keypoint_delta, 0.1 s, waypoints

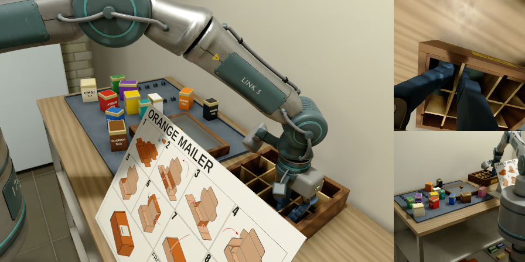R 221 527 528, 6 100 5, -63 -1 77, 13. Base. Camera 565, 2 51 86, 100 -4 0

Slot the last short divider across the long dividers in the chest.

R499486501500500499500500499 B500499500
